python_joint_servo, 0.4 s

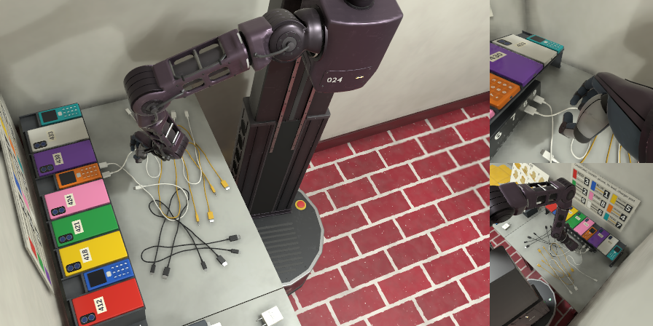R joints 25 75 -119 97 43 -55 -118, -2 -494 125, 7 -42 -90, -99 -16 0, 7, tips 15 26 91, 15 53 92, 5 37 62, -9 34 55, -18 33 50. Torso joints 926. Base. Camera 841 -529 1450, -49 22 -84, 22 97 12
arm.servo_j([0.436, 1.306, -2.072, 1.689, 0.743, -0.959, -2.068])
arm.gripper.move(0.007)
arm.move_thumb(0.015, 0.026, 0.091)
arm.move_index(0.015, 0.053, 0.092)
arm.move_middle(0.005, 0.037, 0.062)
arm.move_ring(-0.009, 0.034, 0.055)
arm.move_little(-0.018, 0.033, 0.050)
torso.move(0.926)
base.move(0.000, 0.000, 0.000)

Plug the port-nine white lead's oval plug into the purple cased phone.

arm.servo_j([0.431, 1.098, -2.029, 1.527, 0.880, -0.987, -2.073])
arm.move_middle(0.005, 0.036, 0.062)
arm.move_little(-0.017, 0.033, 0.049)
